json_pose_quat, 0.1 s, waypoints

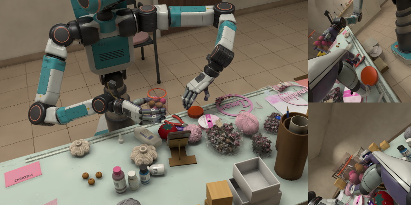R 540 71 174, 9 100 0, 100 -9 0, 63, tips 15 7 123, 21 86 123, 4 84 123, -12 86 119, -27 83 106. L 440 261 68, 0 0 -100, 0 100 0, 82, tips 15 -1 122, 21 -96 121, 4 -99 123, -13 -97 119, -28 -96 101. Camera 1444 -208 876, -78 22 -59, 33 94 -8
{"right": {"position": [0.540, 0.071, 0.174], "rotation": [0.477, -0.522, -0.477, -0.521], "gripper": 0.063, "thumb": [0.015, 0.007, 0.123], "index": [0.021, 0.086, 0.123], "middle": [0.004, 0.084, 0.123], "ring": [-0.012, 0.086, 0.119], "little": [-0.027, 0.083, 0.106]}, "left": {"position": [0.440, 0.261, 0.068], "rotation": [0.001, 0.000, 1.000, -0.001], "gripper": 0.082, "thumb": [0.015, -0.001, 0.122], "index": [0.021, -0.096, 0.121], "middle": [0.004, -0.099, 0.123], "ring": [-0.013, -0.097, 0.119], "little": [-0.028, -0.096, 0.101]}}

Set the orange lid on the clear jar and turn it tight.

{"right": {"rotation": [0.477, -0.523, -0.477, -0.522], "gripper": 0.049, "thumb": [0.017, 0.047, 0.112], "index": [0.020, 0.061, 0.121], "middle": [0.005, 0.074, 0.121], "ring": [-0.013, 0.082, 0.119], "little": [-0.026, 0.082, 0.106]}, "left": {"position": [0.438, 0.261, 0.052], "gripper": 0.083, "thumb": [0.015, 0.002, 0.122], "middle": [0.004, -0.097, 0.123], "ring": [-0.013, -0.098, 0.119], "little": [-0.028, -0.097, 0.101]}}
